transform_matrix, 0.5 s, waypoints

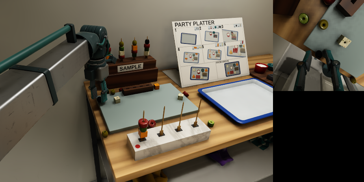R 696 -463 40, 0 0 -100, -78 -62 0, 35. Base. Camera 70 -347 442, 79 -34 -52, -38 -92 3
matrix: 0.620 -0.785 -0.001 0.696 -0.785 -0.620 0.000 -0.463 -0.001 0.001 -1.000 0.040; gripper: 0.035
base: 0.000 0.000 0.000

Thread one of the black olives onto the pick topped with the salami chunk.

matrix: 0.620 -0.785 0.000 0.696 -0.785 -0.620 -0.001 -0.463 0.001 0.001 -1.000 0.033; gripper: 0.014
